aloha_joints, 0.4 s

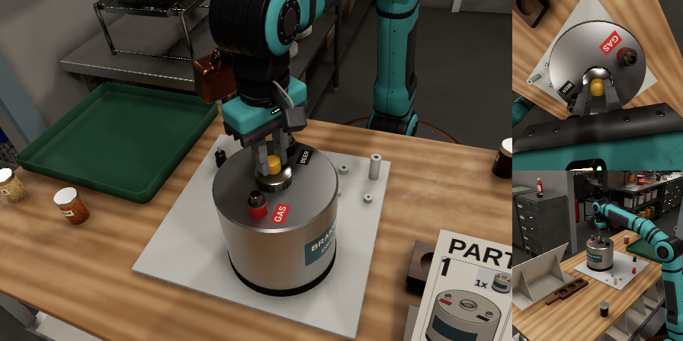R joints -2 11 72 0 96 110, 766 29 243, 0 0 -100, 95 -31 0, 24. Base. Camera 1112 295 652, -54 -47 -70, -57 82 -11
[-0.041, 0.198, 1.260, 0.001, 1.676, 1.928, 0.22, 0.000, 0.000, 0.000]

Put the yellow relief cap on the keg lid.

[-0.042, 0.198, 1.264, -0.002, 1.675, 2.749, 0.00, 0.000, 0.000, 0.000]
